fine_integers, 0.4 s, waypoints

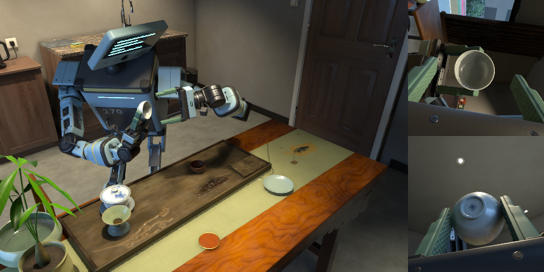R 477 206 321, 10 39 91, 97 -25 0, 62. L 473 274 329, 41 -91 -9, -8 -13 99, 96. Camera 1524 504 799, -87 -6 -48, -7 100 0
47654,20606,32106,-3800,-2948,-17945,6178,47350,27377,32878,16543,2542,4164,9600

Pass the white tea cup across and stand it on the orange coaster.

47656,20634,32101,-3815,-2960,-17942,5185,48195,21936,32499,16564,2457,4112,9600
